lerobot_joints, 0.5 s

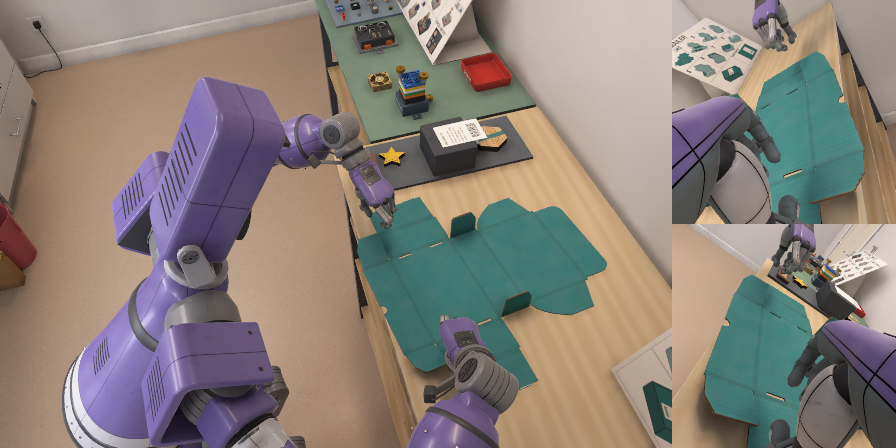R joints 87 69 -52 109 112 -63 -45, 471 -199 933, 5 16 -99, 26 95 17, 22, tips 16 21 106, 17 73 108, 6 43 74, -10 40 66. L joints 70 50 -25 112 93 -79 -32, 471 148 933, 5 -16 -99, -26 95 -17, 22, tips 17 -22 107, 17 -73 108, 6 -44 74, -10 -40 66. Torso joints 364. Base. Camera 200 -595 1898, 15 62 -77, 93 -34 -10
{"right_j1.pos": 87.2, "right_j2.pos": 69.0, "right_j3.pos": -52.3, "right_j4.pos": 109.1, "right_j5.pos": 111.5, "right_j6.pos": -62.8, "right_j7.pos": -44.5, "right_grip.pos": 23, "right_thumb_x.pos": 16.4, "right_thumb_y.pos": 21.4, "right_thumb_z.pos": 106.5, "right_index_x.pos": 16.5, "right_index_y.pos": 72.7, "right_index_z.pos": 107.7, "right_middle_x.pos": 6.2, "right_middle_y.pos": 43.4, "right_middle_z.pos": 74.1, "right_ring_x.pos": -10.2, "right_ring_y.pos": 40.3, "right_ring_z.pos": 66.1, "left_j1.pos": 70.0, "left_j2.pos": 49.9, "left_j3.pos": -25.4, "left_j4.pos": 112.5, "left_j5.pos": 92.8, "left_j6.pos": -79.0, "left_j7.pos": -32.1, "left_grip.pos": 22, "left_thumb_x.pos": 16.6, "left_thumb_y.pos": -21.5, "left_thumb_z.pos": 106.6, "left_index_x.pos": 16.5, "left_index_y.pos": -72.6, "left_index_z.pos": 107.8, "left_middle_x.pos": 6.3, "left_middle_y.pos": -43.6, "left_middle_z.pos": 74.1, "left_ring_x.pos": -9.9, "left_ring_y.pos": -40.3, "left_ring_z.pos": 66.3, "t1.pos": 364.1, "forward.pos": 0.0, "left.pos": 0.0, "turn_left.pos": 0.0}

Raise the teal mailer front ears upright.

{"right_j1.pos": 85.1, "right_j2.pos": 70.9, "right_j3.pos": -52.2, "right_j4.pos": 111.7, "right_j5.pos": 112.1, "right_j6.pos": -60.8, "right_j7.pos": -44.9, "right_grip.pos": 23, "right_thumb_x.pos": 16.6, "right_thumb_y.pos": 21.3, "right_thumb_z.pos": 106.8, "right_index_x.pos": 16.1, "right_index_y.pos": 72.9, "right_index_z.pos": 107.7, "right_middle_x.pos": 6.2, "right_middle_y.pos": 43.5, "right_middle_z.pos": 74.2, "right_ring_x.pos": -10.2, "right_ring_y.pos": 40.3, "right_ring_z.pos": 66.2, "left_j1.pos": 67.3, "left_j2.pos": 51.1, "left_j3.pos": -24.6, "left_j4.pos": 115.0, "left_j5.pos": 93.1, "left_j6.pos": -77.6, "left_j7.pos": -31.7, "left_grip.pos": 23, "left_thumb_x.pos": 16.6, "left_thumb_y.pos": -21.1, "left_thumb_z.pos": 106.6, "left_index_x.pos": 16.3, "left_index_y.pos": -72.8, "left_index_z.pos": 107.9, "left_middle_x.pos": 7.0, "left_middle_y.pos": -43.6, "left_middle_z.pos": 73.5, "left_ring_x.pos": -9.7, "left_ring_y.pos": -40.2, "left_ring_z.pos": 65.6, "t1.pos": 364.1, "forward.pos": -0.1, "left.pos": 0.0, "turn_left.pos": 0.0}
